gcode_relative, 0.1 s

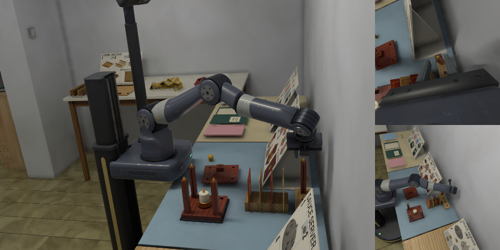R 666 -112 186, -4 63 -78, 100 6 0, 35. Base. Camera 695 -1394 777, -31 89 -34, 95 30 -10

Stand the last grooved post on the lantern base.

G91 G1 X-0.1 Y5.4 Z-8.2
